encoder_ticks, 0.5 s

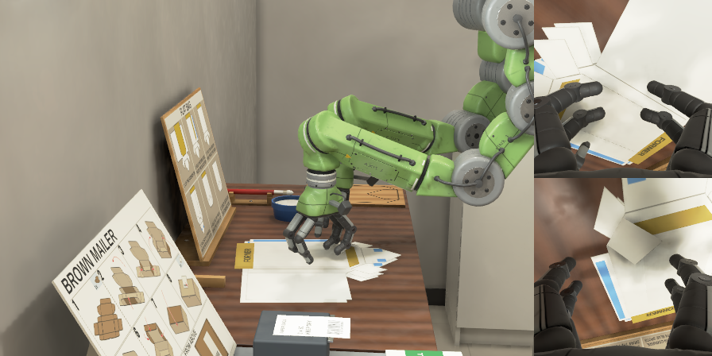R joints -26 -25 51 81 45 -120 -18, 417 -19 40, 13 13 -98, 8 99 14, 121, tips 18 -69 147, 18 68 147, -18 68 147, -18 -68 147. L joints -4 -16 38 88 127 142 -13, 432 164 37, 1 -4 -100, 79 61 -2, 52, tips 18 36 138, 18 -31 131, -18 -31 131, -18 31 131. Torso joints 733. Base. Camera 359 1881 617, 10 -97 -24, -99 -10 0
1756,1762,2628,2974,2556,681,1848,121,18,-69,147,18,68,147,-18,68,147,-18,-68,147,2003,1865,2485,3052,3495,3660,1901,52,18,36,138,18,-31,131,-18,-31,131,-18,31,131,733,0,0,2048

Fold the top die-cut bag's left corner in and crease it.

1787,1829,2617,2919,2624,608,1627,120,18,-68,147,18,68,147,-18,68,147,-18,-68,147,2021,1832,2443,3141,3502,3657,2136,41,18,28,131,18,-26,129,-18,-25,129,-18,26,129,733,0,0,2048
